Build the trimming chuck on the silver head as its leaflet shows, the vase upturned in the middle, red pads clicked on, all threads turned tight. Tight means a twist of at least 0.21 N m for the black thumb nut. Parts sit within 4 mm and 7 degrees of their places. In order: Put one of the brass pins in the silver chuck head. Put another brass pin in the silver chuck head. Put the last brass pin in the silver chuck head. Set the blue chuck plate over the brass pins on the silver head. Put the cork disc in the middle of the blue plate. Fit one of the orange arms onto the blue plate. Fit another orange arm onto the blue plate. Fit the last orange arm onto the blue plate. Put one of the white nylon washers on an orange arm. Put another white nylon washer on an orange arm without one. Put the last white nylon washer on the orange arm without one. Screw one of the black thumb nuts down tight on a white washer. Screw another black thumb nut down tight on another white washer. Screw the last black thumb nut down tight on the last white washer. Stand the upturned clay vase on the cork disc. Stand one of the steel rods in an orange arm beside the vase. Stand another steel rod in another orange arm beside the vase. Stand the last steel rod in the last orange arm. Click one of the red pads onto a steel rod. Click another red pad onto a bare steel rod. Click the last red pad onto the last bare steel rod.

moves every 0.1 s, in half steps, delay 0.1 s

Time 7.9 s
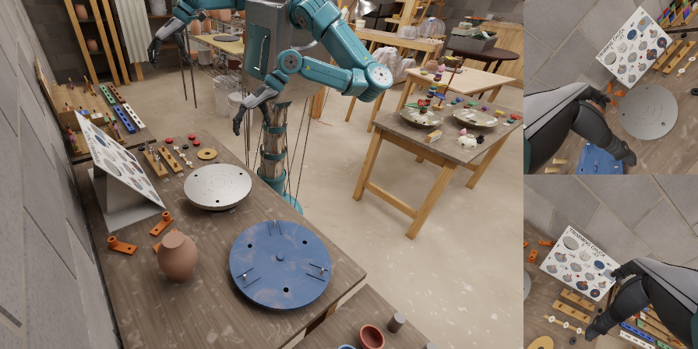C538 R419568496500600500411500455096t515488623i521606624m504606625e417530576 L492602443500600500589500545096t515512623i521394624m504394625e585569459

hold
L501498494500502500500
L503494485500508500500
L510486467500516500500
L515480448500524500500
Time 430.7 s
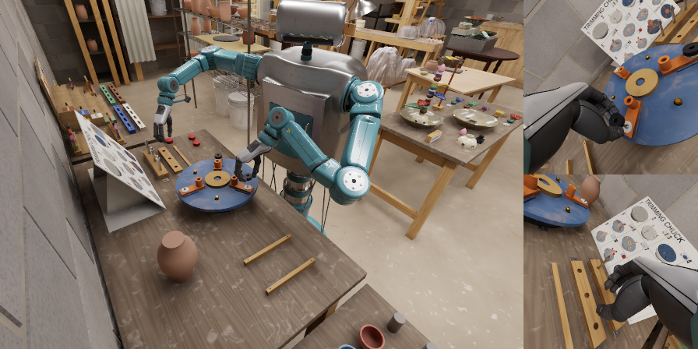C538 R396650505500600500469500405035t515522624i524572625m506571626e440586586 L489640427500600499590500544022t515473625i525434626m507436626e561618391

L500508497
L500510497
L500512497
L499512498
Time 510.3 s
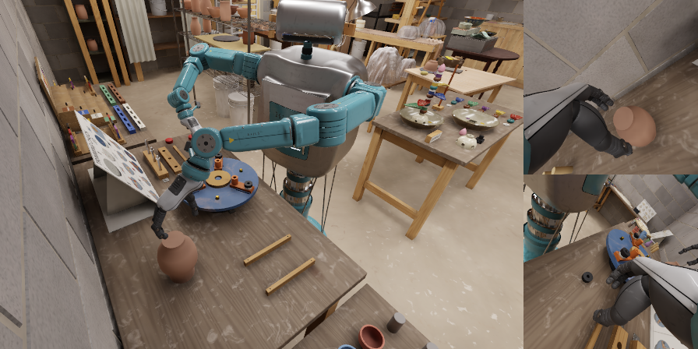C538 R437656494500600500570500428055t515511624i524582625m506582626e429582573 L446627360501600501568499573078t515500624i524407625m506407625e534574395

R550508486500462500500 L490508487
R549508487500464500500e478502459 L495508497
R546510487500466500500e479506460 L496506498498500501500
R538514490500470500500 L496504498
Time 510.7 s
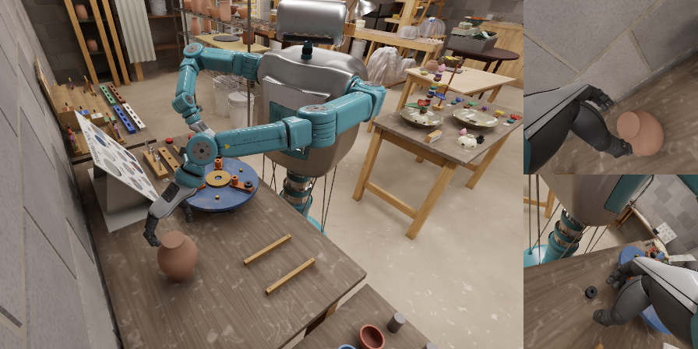C538 R447658491499600500586501449055t515511624i524582625m506582626e424582565 L445629358500600500569500573078t515500624i524407625m506407625e532576396

R529516492500478497500 L499500498
R519514495500486497500
R508512497500494500500
R502508499
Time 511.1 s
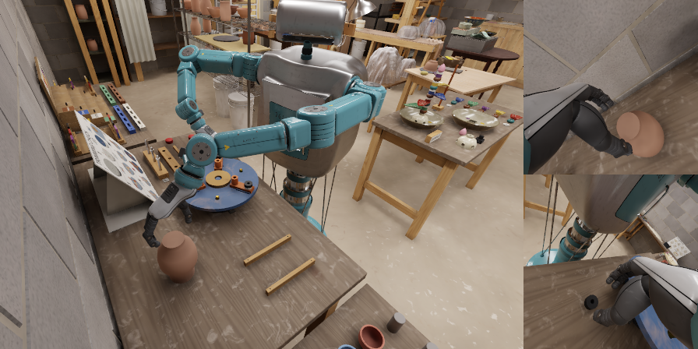C538 R452661490500600500592500460055t515511624i524582625m506582626e422582559 L445629358500600500569500573078t515500624i524407625m506407625e532576397

R500504500500500500500
R500500500
hold
hold
R500506503t500506500i500495500m500495500
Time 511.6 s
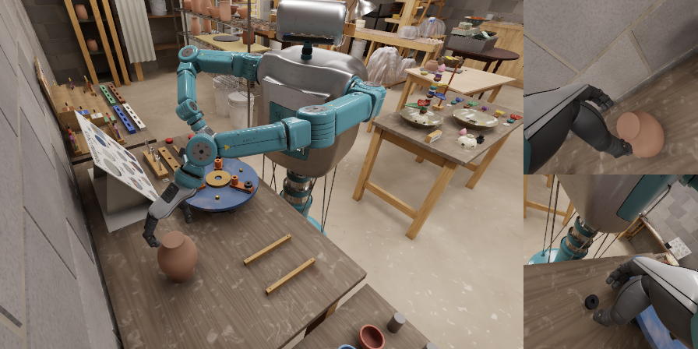C538 R452662490500600500592500460055t515511624i524582625m506582626e421582559 L445629358500600500569500573078t515500624i524407625m506407625e532576397

R501516504
R501528507t500506500i500495500m500495500
R501536507t500504500i500495500m500495500
R502538506t500503500i500495500m500495500
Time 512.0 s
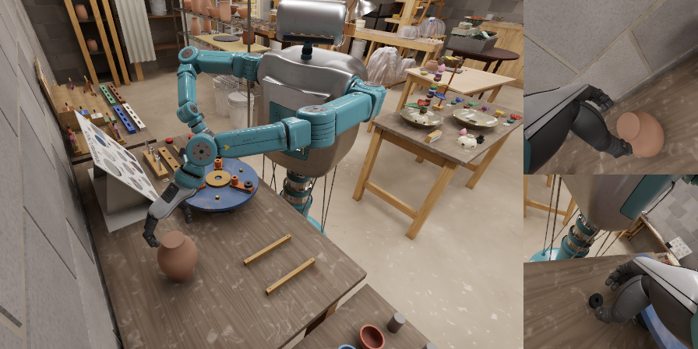C538 R452667491500600500592500460043t515518624i524576625m506576626e421584558 L445629358500600500569500573078t515500624i524407625m506407625e532576397

R501536502t500503500i500495500m500495500
R500528500t500504500i500495500m500495500
R500518500i500495500m500495500
R500508500t500504500i500495500m500494500
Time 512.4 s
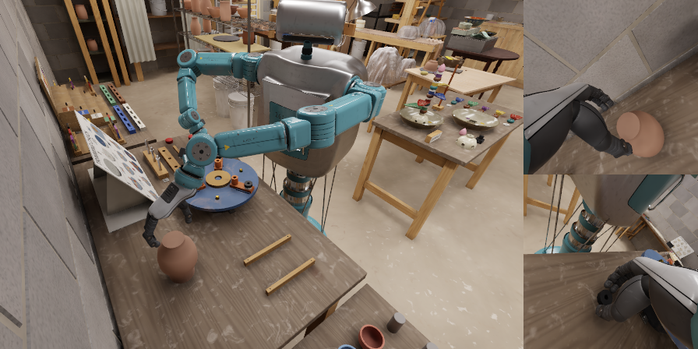C538 R452673491500600500592500460032t515522624i524569625m506569626e421586556 L445629358500600500569500573078t515500624i524407625m506407625e532576397

Rt500504500i500495500m500494500
R500500500t500504500i500495500m500494500
Rt500504500i500495500m500494500
Rt500499500i500495500m500500499
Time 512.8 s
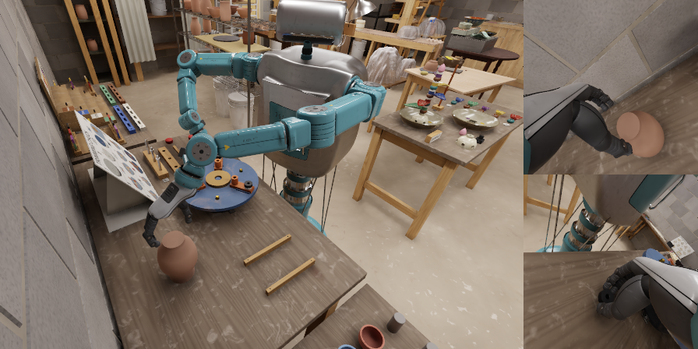C538 R452673491500600500592500460025t515524625i524564626m506564626e421586556 L445629358500600500569500573078t515500624i524407625m506407625e532576397

Rt500504499i500499499m500498498
Rt501510498i499498499m500496498
Rt501514497i499497498m500494498
R500498500t501510498m500495499 L503500500
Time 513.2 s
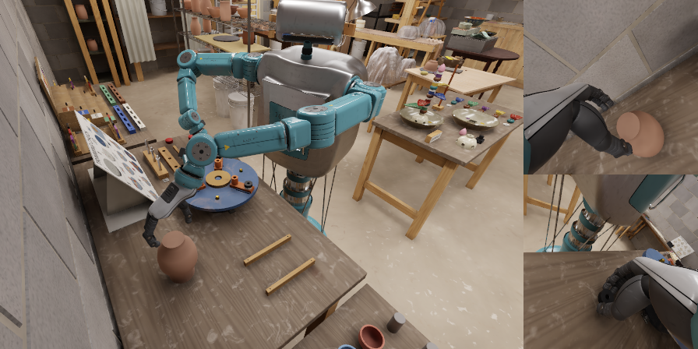C538 R452673491500600500592500460023t516525624i524564625m506564625e421586556 L445629358500600500569500573078t515500624i524407625m506407625e532576397

R500488500t500509498 L513500500
R500472500t500509498i499495499m500494498 L528500496
R500448500t500510498 L555502492
R500426500 L581504490
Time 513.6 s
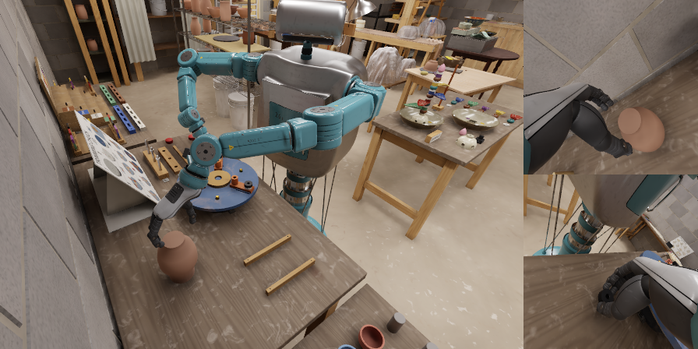C538 R452667491500600500592500460023t516525624i524563625m507563626e421584559 L451629357500600499569500573078t515500624i524407625m506407625e539574391

R500406497t500511498 L601504489500498500500
R499398493500500500500t500512497i499494498m500493497 L611502489e610476452
R494404477t500513496 L615504488502498499500e613480462
R488418456t500513497 L617504487e613486472
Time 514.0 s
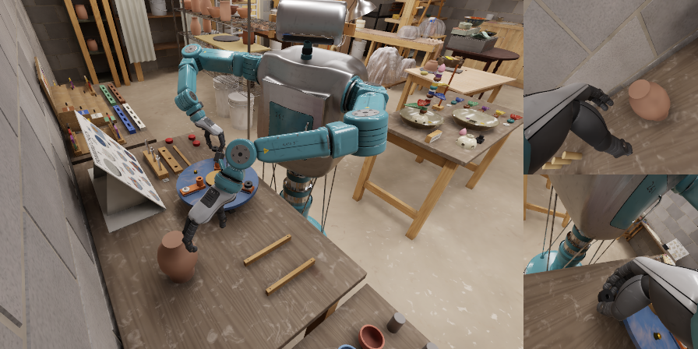C538 R451647489500600500592500460023t516525624i524563625m507563625e423580564 L473630355500600499568501574078t515500624i524407625m506407625e562570380

R484436431m499493498 L616506485502498499500
R479448412e472470415 L616506485502496499500
R478458400e474468406 L614506487
R477462396e481472395 L609506486
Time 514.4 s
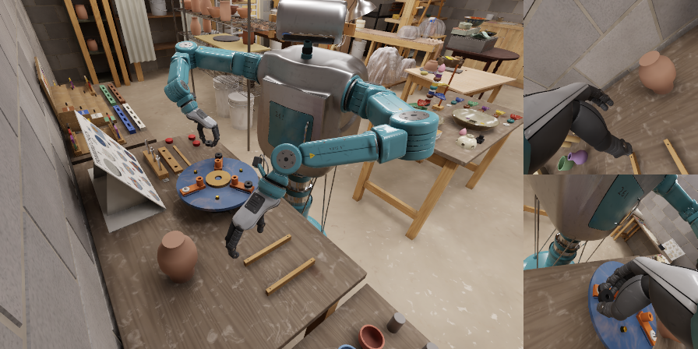C538 R447635472500600500592500460022t516525624i523563625m506563626e418574548 L497631352500600499566501575078t515500624i524407625m506407625e586570378

R476472395e488480397 L593512488502498499500
R474484393e496488394 L572514492
R473500391e502498396 L545514495
R474512393e510506396 L523512497
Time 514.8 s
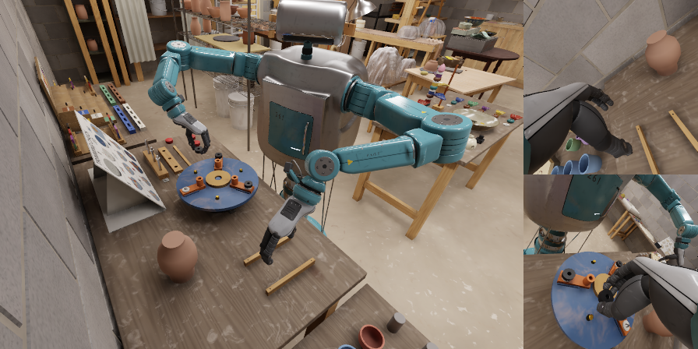C538 R442631449500600501592500460022t516525624i523563625m506563626e417571525 L513633350500600500566501576078t515500624i524407625m506407625e601572379

R476520395e517516395 L509510498
R475524397e525520399
R478526413 L500500500
R482526435
